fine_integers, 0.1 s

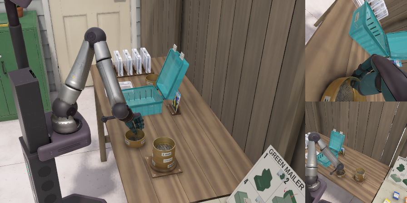R 365 -117 32, 28 -17 -94, 54 84 1, 0, tips 15 40 124, 21 52 126, 4 52 125, -13 48 122, -28 49 110. Base. Camera -308 -1398 1117, 44 72 -53, 86 -51 0
36484,-11696,3196,7905,26990,-1269,0,1509,4047,12400,2054,5240,12572,416,5222,12528,-1252,4798,12204,-2783,4914,10954,0,0,0

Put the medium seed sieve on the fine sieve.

36484,-11670,3484,7905,26992,-1274,0,1803,6157,11516,2012,3917,12068,491,4637,12253,-1149,4403,12000,-2773,4907,10953,-3,-4,0
